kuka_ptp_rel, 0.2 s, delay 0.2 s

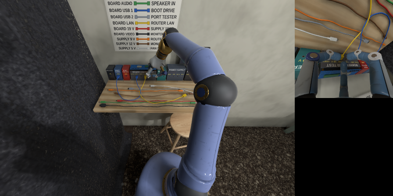R joints 17 24 35 65 3 78 -70, 589 129 99, 21 34 -92, 8 93 36, 17, tips 0 -16 133, 14 8 133, -14 8 132. Torso joints 261. Base. Head 0 44. Camera 22 151 440, 72 0 -69, 0 -100 0

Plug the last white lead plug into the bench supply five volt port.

PTP_REL {A1 0.99, A2 2.86, A3 -1.84, A4 -3.17, A5 3.98, A6 4.21, A7 10.36}
GRIP(16.7)
